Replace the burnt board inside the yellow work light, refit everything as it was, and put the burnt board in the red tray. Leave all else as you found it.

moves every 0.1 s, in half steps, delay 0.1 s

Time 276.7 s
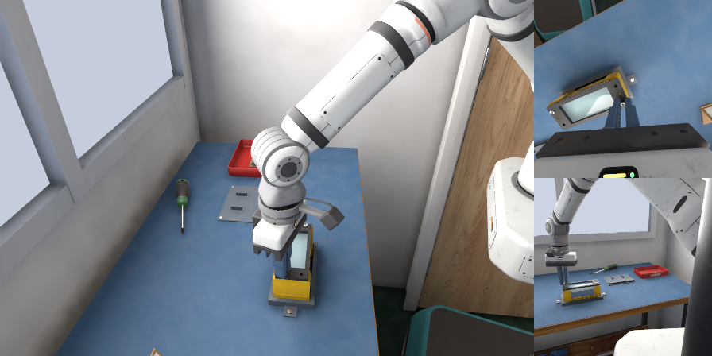C532 R503623369500600500437500422008e575512392

R500500502502628500500
R502500502502628502500
R502500502502630502500
R502500500502630500500
R500500500500630500500
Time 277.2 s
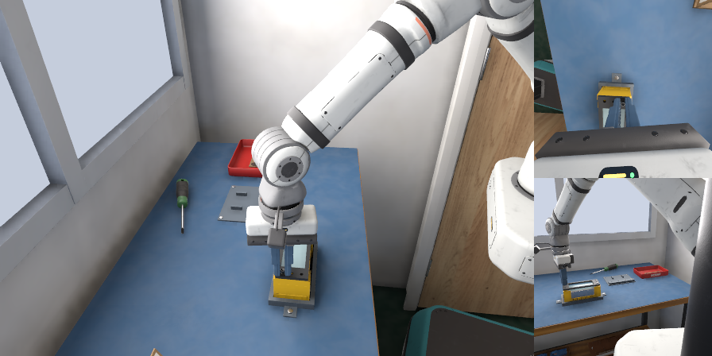C532 R503623369500600500403500523008e576512392

R500500500500628500500
R502500500502628500500
R502500500502628500500
R502500500500630502500
R502500500500630502500
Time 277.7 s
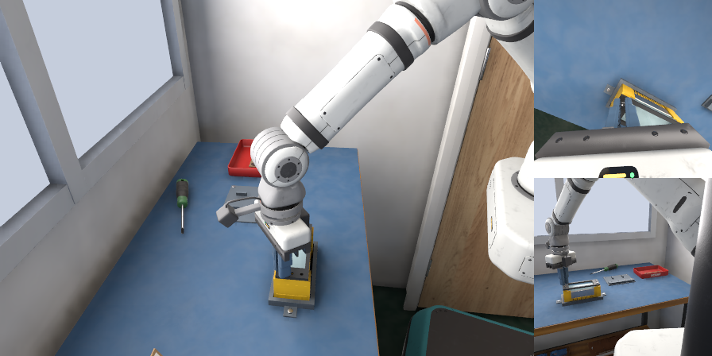C532 R503623369500600500478500598008e576512392

R500500500500630500500
R500500500502628500500
R500500500502628500500
R500500500502630502500
R500500500500630502500
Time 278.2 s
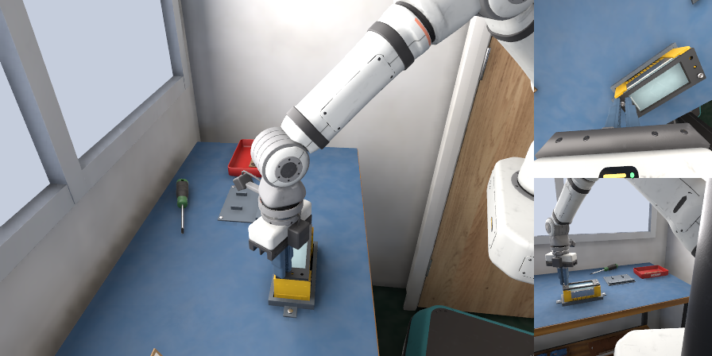C532 R503623369500600500579500562008e575512392

R500500500500628502500
R500500500500628502500
R500500500500630502500
R500500500500630502500
R498500500502630500500
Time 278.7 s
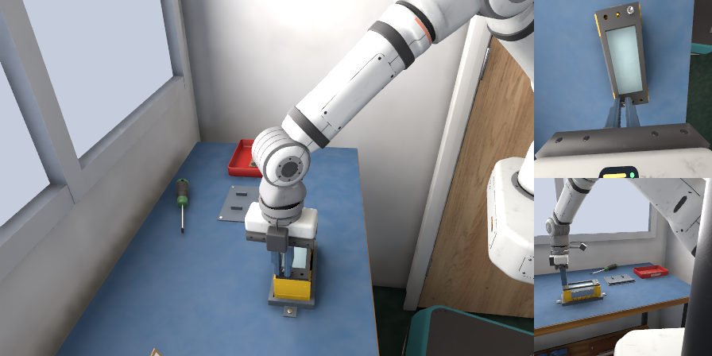C532 R503623369500600500590500456008e576512393

R498500500502614500510
R498500500500530500507
R500500500500436500500
R500500500500382500500
R502500498500372500500
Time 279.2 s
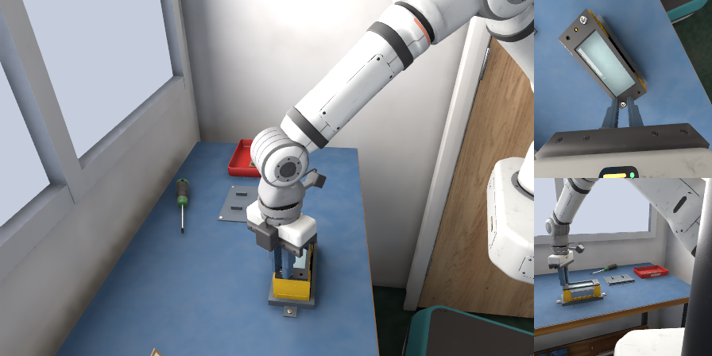C532 R503623369500600500588500453015e575512392

R502500500498372500500
R500500500498370498500
R500500500500370498500
R500500500500370500500
R502500500498372500500
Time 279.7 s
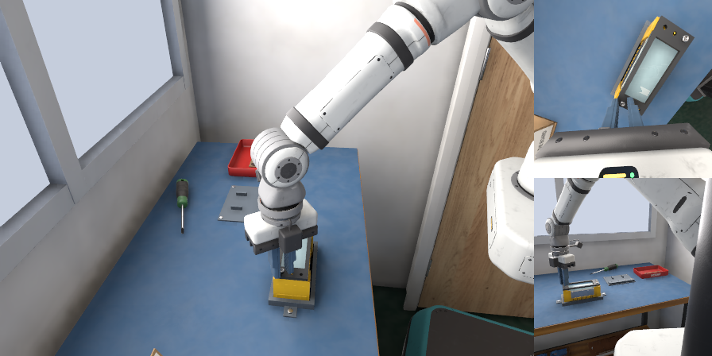C532 R503623369500600500581500559015e576512392

R500500500498372500500
R500500500500372498500
R500498500500370498500
R500498500500370498500
R500500500498370500500
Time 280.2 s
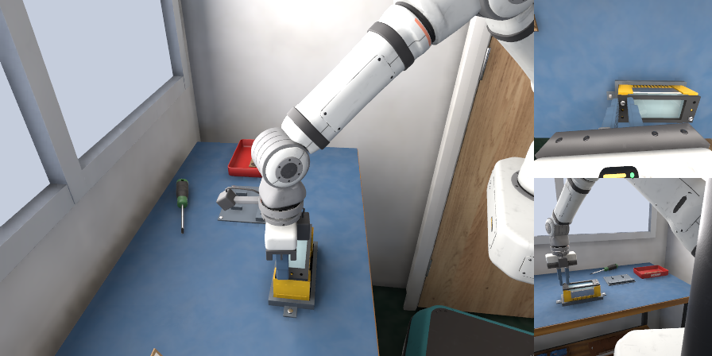C532 R503623369500600500482500598015e575512392

R500500500498372500500
R500500500500372500500
R500500500500372500500
R500500500500370500500
R500498500500370498500
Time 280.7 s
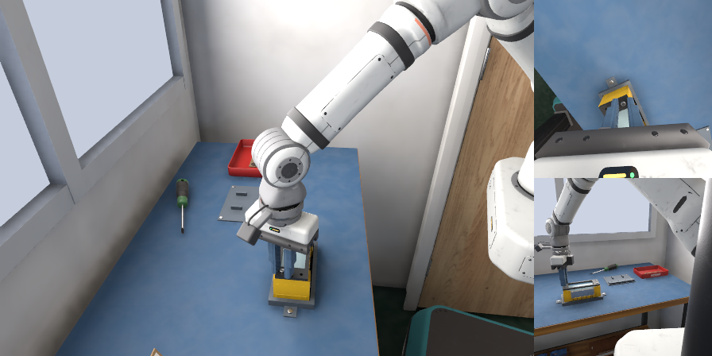C532 R503623369500600500404500526015e576512392

R500500500500370498500
R500500500498372500500
R502500500498380500500
R502500500500420500500
hold
